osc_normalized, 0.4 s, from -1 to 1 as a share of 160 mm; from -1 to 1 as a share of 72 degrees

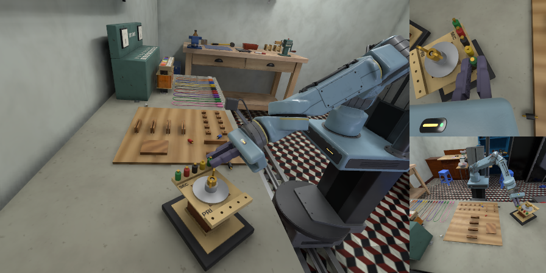R 742 438 117, 85 23 -47, 26 -97 0, 10. Base. Camera 809 784 377, -11 -85 -51, -99 7 9

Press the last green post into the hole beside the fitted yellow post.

[0.007, 0.004, 0.068, 0.011, -0.022, 0.002, 0.29, 0.000, 0.000, 0.000]
